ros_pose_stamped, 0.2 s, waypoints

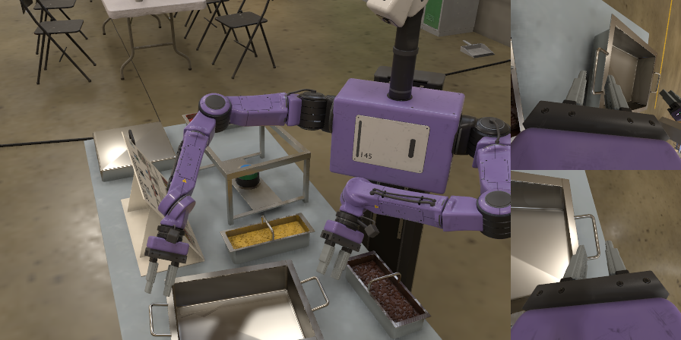R 689 -425 156, 67 6 -74, 52 -74 42, 36. L 458 -63 143, 67 -13 -73, 46 -70 55, 36. Base. Camera 1486 191 1092, -78 -34 -52, -39 92 -2
right_pose: {position: {x: 0.6891, y: -0.4246, z: 0.1558}, orientation: {x: 0.866, y: 0.344, z: 0.349, w: 0.104}}
right_gripper: {position: 0.0357}
left_pose: {position: {x: 0.4585, y: -0.0633, z: 0.1431}, orientation: {x: 0.867, y: 0.336, z: 0.314, w: 0.195}}
left_gripper: {position: 0.0359}
base: {forward: 0.0000, left: 0.0000, turn_left: 0.000}

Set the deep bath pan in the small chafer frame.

right_pose: {position: {x: 0.6903, y: -0.4249, z: 0.1541}, orientation: {x: 0.865, y: 0.344, z: 0.349, w: 0.105}}
left_pose: {position: {x: 0.4632, y: -0.0654, z: 0.1321}, orientation: {x: 0.863, y: 0.346, z: 0.313, w: 0.193}}
base: {forward: 0.0002, left: 0.0000, turn_left: 0.000}
